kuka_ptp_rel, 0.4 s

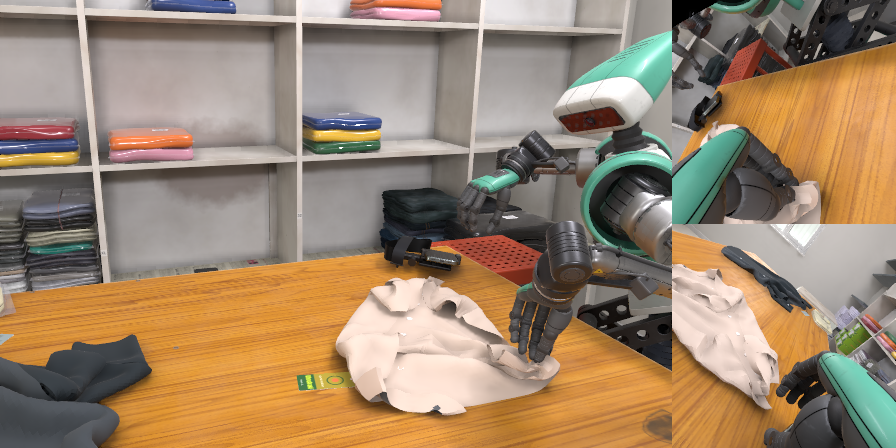R joints 101 13 -72 125 49 -80 59, 390 169 134, 17 20 -97, 62 74 26, 35, tips 15 22 125, 21 72 126, 4 72 125, -12 73 122, -28 75 109. L joints -46 48 87 102 115 -114 -104, 218 550 51, 14 3 -99, -10 99 2, 0, tips 13 -42 124, 22 -49 125, 4 -45 124, -12 -47 122, -28 -49 109. Torso joints 109. Camera 172 1434 484, 39 -88 -27, -91 -41 1

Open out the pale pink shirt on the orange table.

R: PTP_REL {A1 0.33, A2 -0.19, A3 0.27, A4 0.05, A5 0.22, A6 -0.34, A7 0.06}
R: GRIP(35.9)
L: PTP_REL {A1 -2.40, A2 -0.33, A3 0.17, A4 -0.78, A5 1.04, A6 0.71, A7 -1.95}
SET_torso({t1 -1.6})
